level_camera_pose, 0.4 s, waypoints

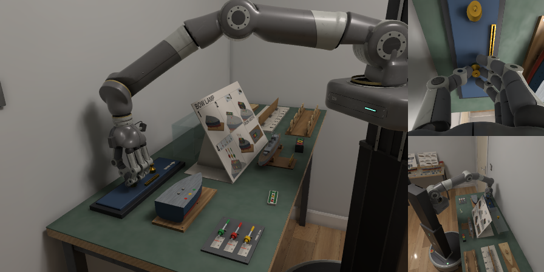R -241 474 918, 6 100 -4, 87 -7 -48, 11, tips 0 -19 175, 30 9 177, 0 16 178, -30 10 177. Base. Camera 1334, -1 35 94, 100 2 0
R440619479506600496587493452011t500500500i500500500m500500500r500500500 B500500500

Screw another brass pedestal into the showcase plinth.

R440619479506600496587493452000t500517493i500492497m500489496r500492497
